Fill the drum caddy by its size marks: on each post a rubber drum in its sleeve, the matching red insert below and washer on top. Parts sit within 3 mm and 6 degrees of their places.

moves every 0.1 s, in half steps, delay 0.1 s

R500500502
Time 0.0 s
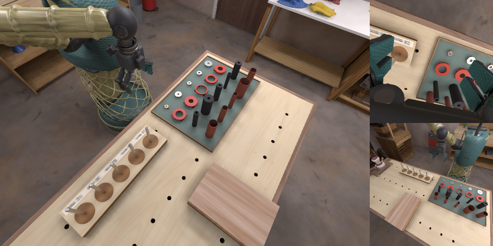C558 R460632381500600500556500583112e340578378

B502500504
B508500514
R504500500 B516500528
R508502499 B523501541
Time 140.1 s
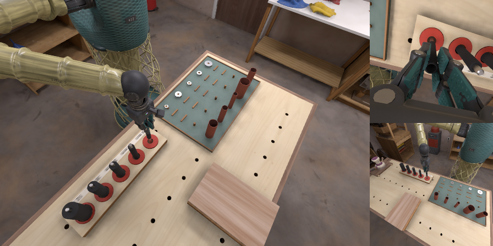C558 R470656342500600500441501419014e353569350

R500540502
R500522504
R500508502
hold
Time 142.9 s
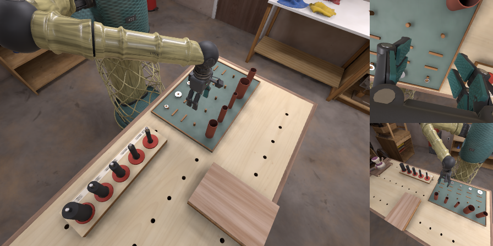C558 R525653378500600500441500420073e409562354

R589508559e592508532
R589508559e590512535
R589508557e591514539
R589508557e589516543
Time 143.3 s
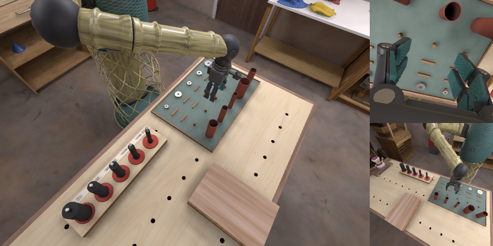C558 R545655391500600500441500420073e430564362

R589508557e585516545
R589508557e586520549
R589508557e582520554
R589510557e583522560
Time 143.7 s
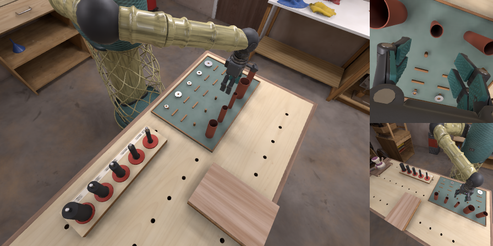C558 R564657403500600500441500420073e450568372

R584508555e577522560
R578506550e568524557
R561506540e555520548
R539504524e536512532
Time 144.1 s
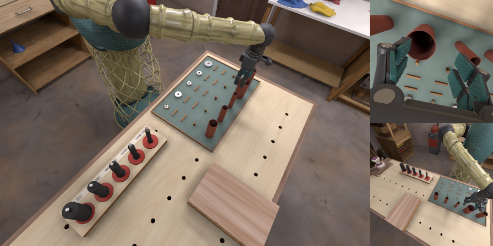C558 R583659416499600501441500420073e467574386

R521500512e518508516
hold
hold
hold
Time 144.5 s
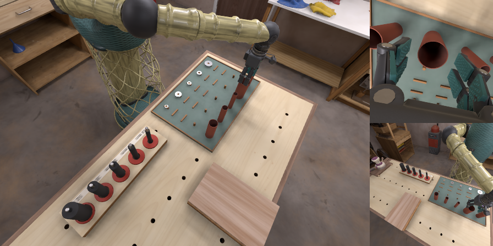C558 R587659418500600500441500420073e473576391

hold
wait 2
R498500496
hold
R498500498
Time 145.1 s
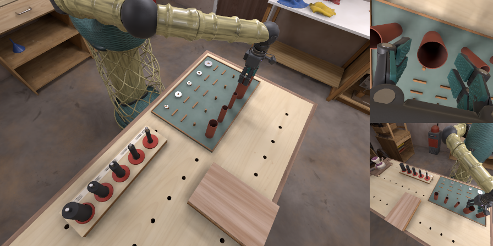C558 R587659418500600500441500420073e472576390

hold
R500500500
R500502500
R500510500
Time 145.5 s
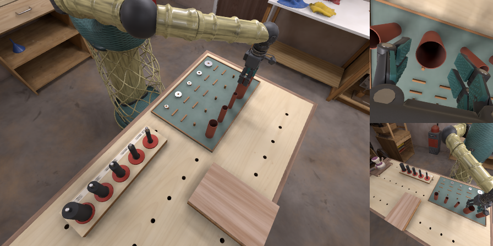C558 R586660417500600500441500420073e472576390

R500522502498500500500
R500540502
R500550502500500500486
R500542500
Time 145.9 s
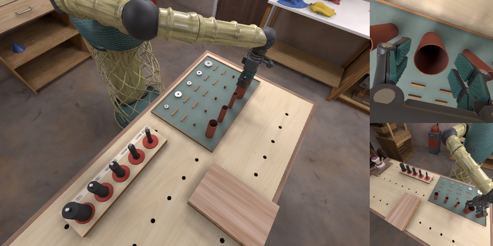C558 R586666418500600499441500420073e473578390

R500526500
R500510502e504512500
Re502510498
hold
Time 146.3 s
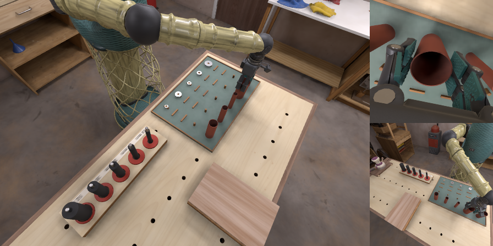C558 R586671418500600500441500420059e474581391

hold
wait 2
R500500500500500500491
hold
hold
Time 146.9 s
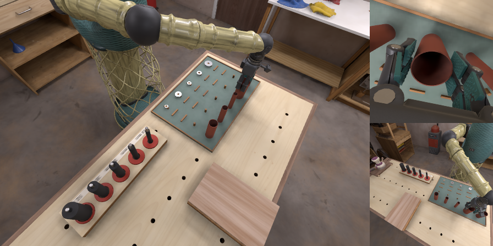C558 R586671418500600500441500420057e474582390

hold
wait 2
R500492500
R500480500
R500466500
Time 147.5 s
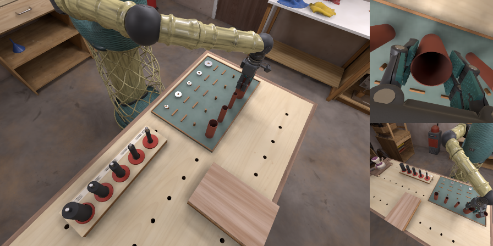C558 R587671418500600500441500420052e474581390

R498460500
R498464500
R500472500
R502486500
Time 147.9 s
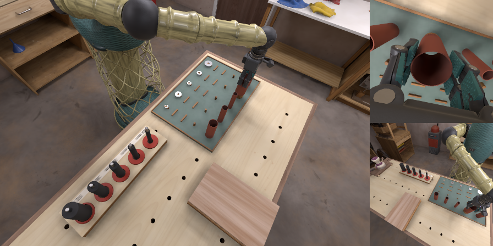C558 R586663418500600500441500420052e473577390

hold
hold
hold
R498486500
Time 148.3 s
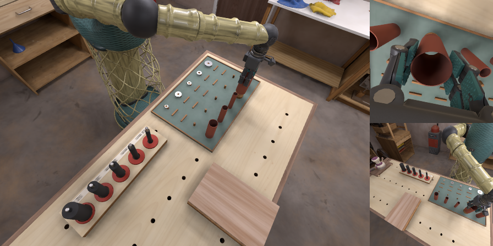C558 R587661417500600500441500420052e473576391

R498468498500502500500e494488497
R491442493500506500500e485470494
R482422486500508500500e477456488
R467414471500510500500e463450478
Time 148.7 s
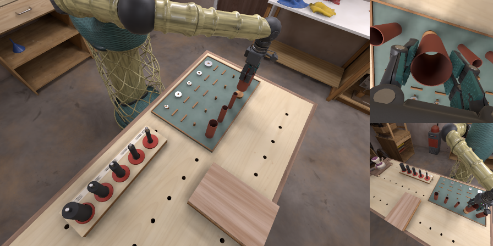C558 R585652416500600500438500421052e471572390

R449418457500512500500e446446466
R436434443500514500500e433454455
R427454435500514502500e426466450
R422472430500512502500e422472448
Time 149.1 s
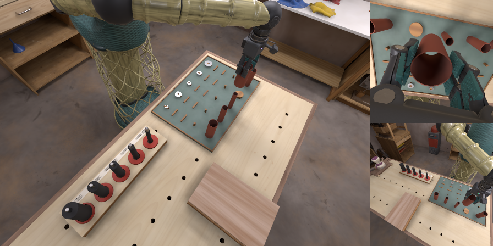C558 R573636406501600499431500428052e459561383

R420484430500510502500e418478448
R416492429500510502500e416486449
R416494429502510502500e415490453
R416498427502510502500e413494455
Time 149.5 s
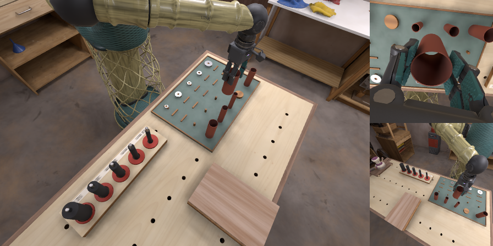C558 R555633390501600499425500433052e441556371

R416498427500510502500e413494459
R416498427500510502500e414492465
R418496428500510502500e416496469
R418498428500508502500e414500471
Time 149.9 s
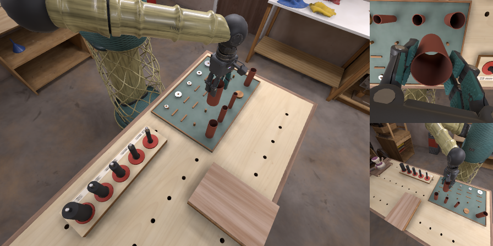C558 R537632374500600500420500440052e421554362

R418498428500508500500e417500475
R418496430500510500500e417502479
R418494430500510502500e419506480
R418498430500510502500e420506484
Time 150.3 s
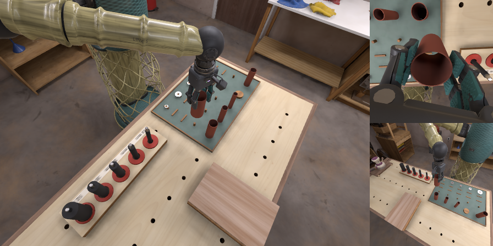C558 R518631358501600500416500445052e402554356

R418498428500510502500e420504488
R418496428500510502500e423508490
R418494428498510500500e423508492
R420496430498508500500e425510494
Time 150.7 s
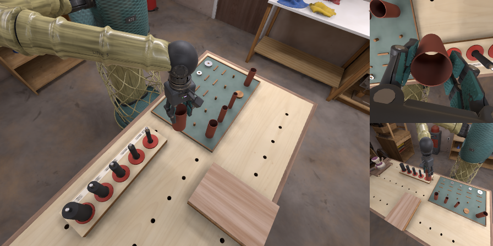C558 R500631341500600500412500452052e383556353

R420496430500508502500e429510497
R418498430500510502500e432512499
R418498428500510502500e432512501
R420496430500510500500e438512503
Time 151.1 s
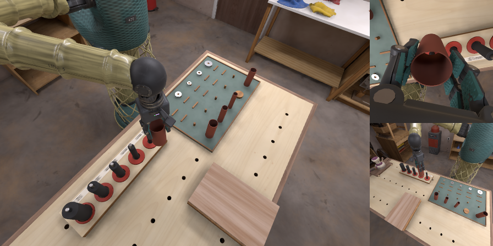C558 R481630325500600500409500458052e366558352

R418494430500510500500e438512505
R418496430498510502500e444516504
R418496428498510502500
R418498428500510500500
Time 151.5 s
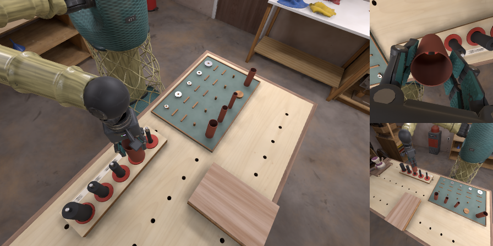C558 R463630309500600500406500465052e353562352

R418496430500508500500e452514507
R420496430498508502500e460514506
R420496428498510502500e462516506
R420496430498510500500e466514506
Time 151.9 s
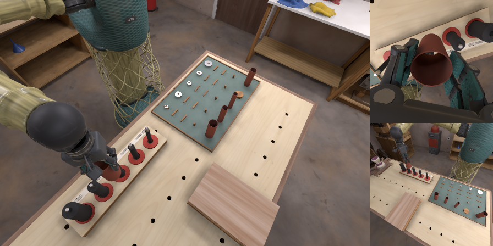C558 R444629293500600500404500472052e342565354

R418496430500510500500e470514505
R418494430500510502500e476512505
R422496432498510502500e482508504
R433498441498508500500e486506503
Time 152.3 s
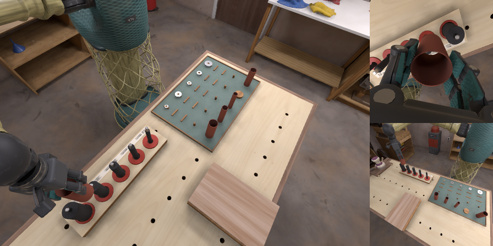C558 R426628277500600501402500480052e335568355

R445502454498506500500e490508501
R465508470498506502500e494510501
R484514486
R496514496
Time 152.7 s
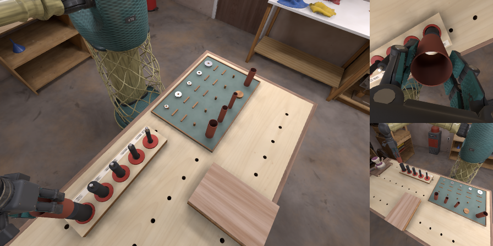C558 R415630268500600500401500485052e333570355

R498508502
R502500504
hold
hold
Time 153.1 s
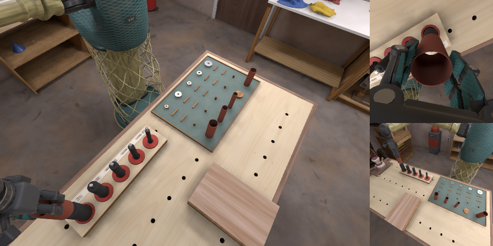C558 R415632267500600500401500484052e333571355

R502500502500502500500
hold
R500498502
hold
hold
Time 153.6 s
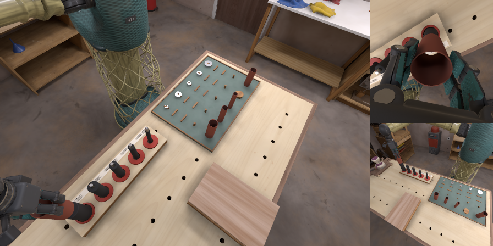C558 R415632267500600500401500485052e333571355

R502498504
R503496506
hold
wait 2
R500508502
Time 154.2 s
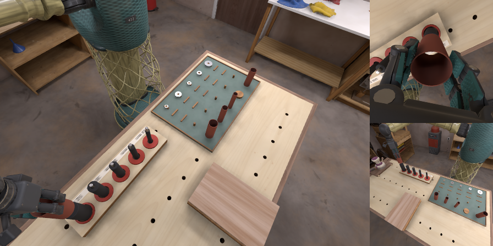C558 R415631268500600500401500485052e333571355

R500516502
R500524502
R502530502
R502524502
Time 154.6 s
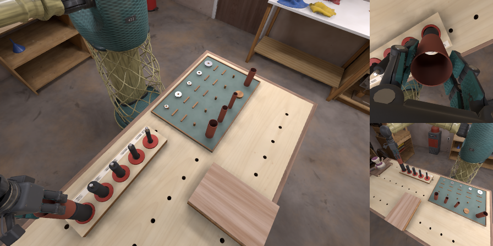C558 R415635268500600500401500485052e333572355

R500514502
R500510502
R500508504
hold
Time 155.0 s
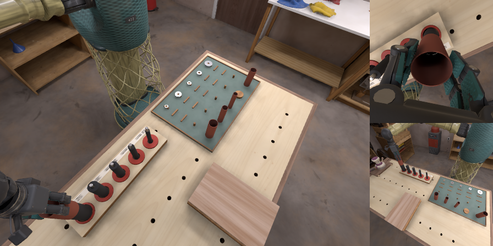C558 R415640268500600500401500485052e333573355

R500500502
hold
hold
R502510502
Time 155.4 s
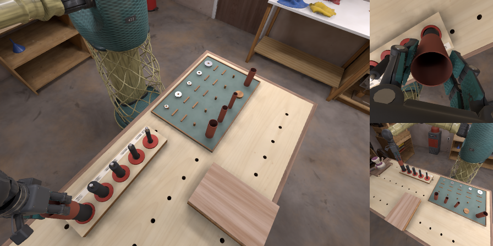C558 R415640268500600500401500485052e332573355

R502526502
R500550502
R500570502e499528494
R500580502e496534496
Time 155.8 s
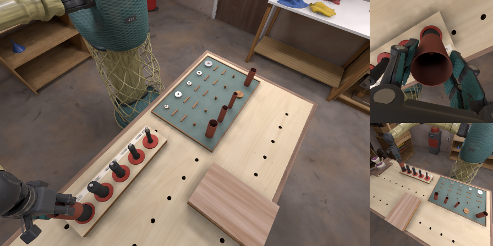C558 R415649268499600500401500485052e333575354

R500578502
R500558502
R500538502
R498526502
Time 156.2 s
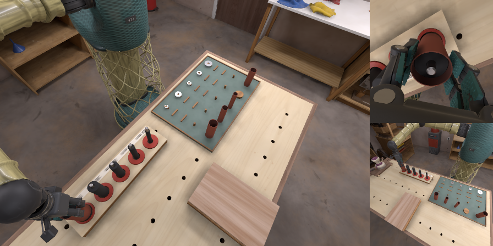C558 R415664268499600500401500485052e334581353

R500518504
R500510502
R498502502
hold
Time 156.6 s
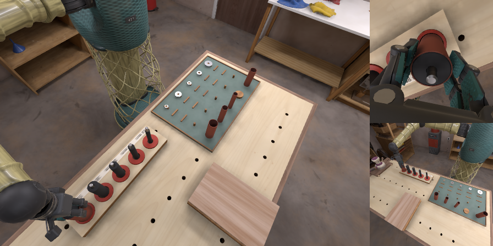C558 R415667268500600500401500485052e334582352

R500502502
R500502502500500500510
R498500502
R500500502
hold
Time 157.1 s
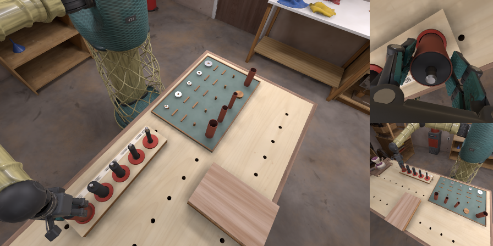C558 R415668268500600500401500485062e334582353

R502496502
R500486502
R500468502
R502442502e492488505
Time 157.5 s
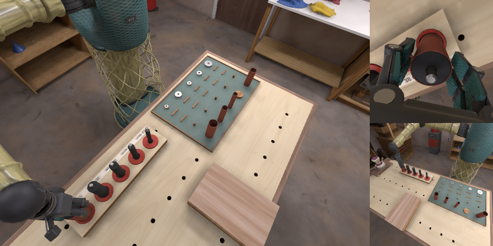C558 R415667268500600500401500485062e334582353

R506422503498498500500
R526426517500494500500
R550442535500488500497
R574472550500484502500
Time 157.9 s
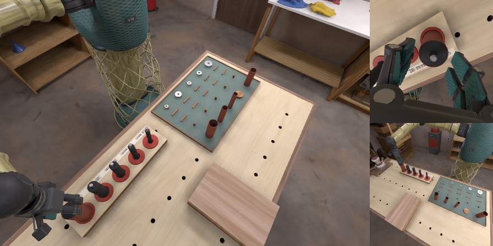C558 R417652269500600499401500483062e333577354

R583494560500484502500e529488493
R587504563502486500500e533496490
R589506563502486500500e539494490
R591504563500484500500e545490489
